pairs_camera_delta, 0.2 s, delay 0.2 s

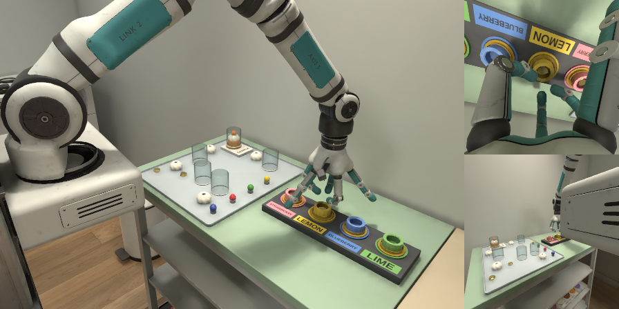R 241 111 902, 0 89 45, -16 -45 88, 31, tips 0 -24 132, 113 -37 129, 14 19 132, -13 19 133, -109 -36 133. Base. Camera 581, 0 -89 -45

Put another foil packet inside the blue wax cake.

position x=+0 y=-16 z=-7 rotation rx=+0.0 ry=-0.1 rz=+0.1 grip=-1 thumb thumb_x=+0 thumb_y=+0 thumb_z=+0 index index_x=+0 index_y=+0 index_z=+0 middle middle_x=+0 middle_y=+0 middle_z=+0 ring ring_x=+0 ring_y=+0 ring_z=+0 little little_x=-4 little_y=-1 little_z=-4
